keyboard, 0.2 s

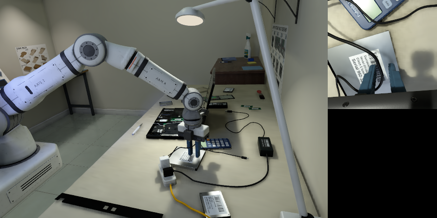R 77 471 738, 0 100 0, 81 0 -59, 22. Base. Camera 505, -3 35 94, 100 9 0

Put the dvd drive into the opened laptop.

> a1 f7 s1
